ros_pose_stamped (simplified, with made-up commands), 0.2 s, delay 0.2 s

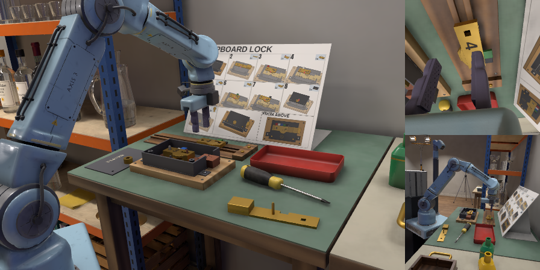R 552 224 71, 1 0 -100, 88 48 0, 39. Base. Camera 124 -684 375, 40 86 -32, 90 -44 -7
pose: {position: {x: 0.5518, y: 0.2240, z: 0.0713}, orientation: {x: 0.511, y: 0.860, z: 0.001, w: 0.002}}
gripper: {position: 0.0395}
base: {forward: 0.0000, left: 0.0000, turn_left: 0.000}

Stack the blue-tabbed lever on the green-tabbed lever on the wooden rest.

pose: {position: {x: 0.4704, y: 0.1799, z: 0.0827}, orientation: {x: 0.511, y: 0.860, z: 0.001, w: 0.002}}
base: {forward: 0.0001, left: 0.0000, turn_left: 0.000}
